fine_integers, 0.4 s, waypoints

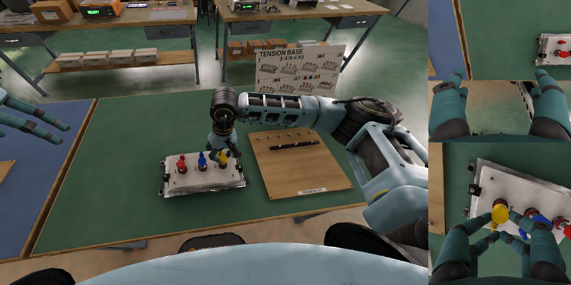R 410 -71 96, 0 0 -100, -30 96 0, 22, tips 17 -18 131, 19 20 131, -19 6 127, -19 -6 127. L 379 362 310, 0 0 -100, 0 -100 0, 112, tips 19 66 131, 19 -66 131, -19 -66 131, -19 66 131. Base. Camera 127 -8 570, 57 -8 -82, -13 -99 0
40995,-7144,9592,4695,-31052,30,2193,1665,-1778,13067,1857,2035,13135,-1857,610,12715,-1857,-637,12719,37859,36232,31017,31412,4,-37,11170,1856,6611,13104,1857,-6610,13103,-1857,-6609,13103,-1857,6614,13101,0,0,0

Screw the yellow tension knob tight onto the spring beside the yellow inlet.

40878,-7193,9875,4586,-31036,36,4102,1767,-2805,13080,1857,2981,13030,-1857,2284,13013,-1857,-2360,13025,37790,36199,31056,31424,2,-36,11170,1856,6611,13104,1857,-6610,13103,-1857,-6609,13103,-1857,6615,13101,3,13,5
